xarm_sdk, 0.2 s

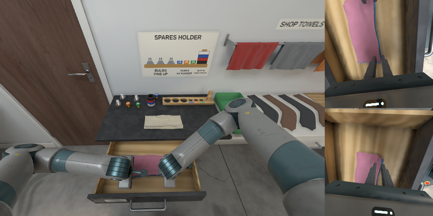R 396 -26 721, 25 1 -97, -97 -2 -25, 18. L 392 159 720, 26 1 -97, -97 -2 -26, 18. Base. Head 0 42. Camera 139 1 1433, 74 0 -67, 0 -100 0
right.set_servo_cartesian([396.1, -26.0, 720.9, -165.3, 0.0, -88.5])
right.set_gripper_position(122)
left.set_servo_cartesian([392.5, 159.2, 720.2, -164.9, 0.1, -88.6])
left.set_gripper_position(122)
base.move(0.0, 0.0, 0.0)
head.move(0.1, 42.1)

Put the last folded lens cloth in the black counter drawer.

right.set_servo_cartesian([397.9, -26.5, 729.2, -165.4, 0.0, -88.5])
right.set_gripper_position(208)
left.set_servo_cartesian([394.4, 158.8, 728.3, -165.5, 0.0, -88.6])
left.set_gripper_position(208)
base.move(0.1, 0.0, 0.0)
